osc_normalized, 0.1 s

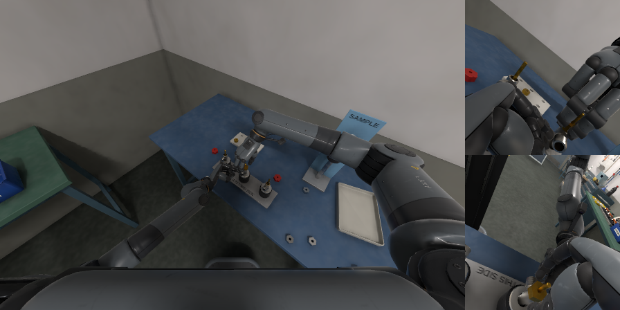R 513 -60 125, 1 0 -100, -61 79 0, 32, tips 16 23 124, 26 71 125, 6 71 125, -13 40 67. L 504 -22 85, 9 -96 -26, -100 -9 0, 0, tips 23 -44 81, 23 -47 124, 6 -44 75, -13 -40 67. Base. Head 0 52. Camera 126 0 696, 62 0 -79, 0 -100 0

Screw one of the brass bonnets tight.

[0.003, -0.002, -0.005, -0.003, -0.003, 0.318, 0.33, 0.000, 0.000, 0.000, 0.000, 0.000, 0.000, 0.000, 0.000, 0.000, 0.000, 0.000, 0.000, 0.000, 0.000, 0.000, 0.000, 0.000, 0.000, 1.00, 0.000, 0.000, 0.000, 0.000, 0.000, 0.000, 0.000, 0.000, 0.000, 0.000, 0.000, 0.000, 0.000, 0.000, 0.000, 0.000, 0.000]
